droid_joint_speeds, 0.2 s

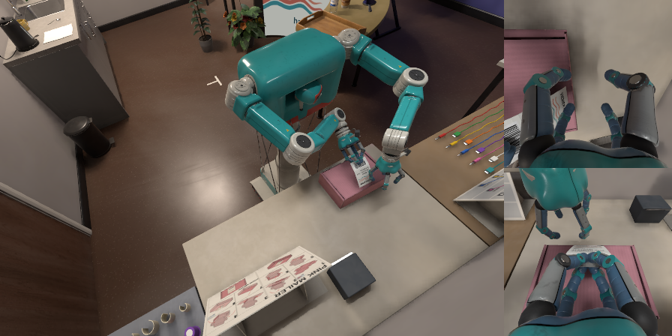R joints 78 4 -92 101 16 -108 -110, 432 49 162, 88 -7 -47, -38 -69 -62, 1, tips 0 -8 122, 7 0 124, 0 7 122, -7 0 124. L joints 76 29 -72 78 70 -80 -75, 548 83 136, 21 -2 -98, 74 66 15, 66, tips 0 40 123, 40 0 123, 0 -40 123, -40 0 123. Torso joints 473. Base. Camera 765 -564 1035, -53 21 -82, 51 85 -11

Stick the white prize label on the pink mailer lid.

[-0.01, 0.00, -0.01, 0.01, -0.01, -0.01, 0.01, 1.00, 0.000, 0.000, 0.000, 0.000, 0.000, 0.000, -0.005, -0.005, 0.000, 0.000, 0.000, 0.000, 0.00, 0.00, 0.00, -0.01, 0.00, 0.00, 0.00, 0.47, 0.000, 0.000, 0.000, 0.000, 0.000, 0.000, 0.000, 0.000, 0.000, 0.000, 0.000, 0.000, 0.000, 0.000, 0.000, 0.00]
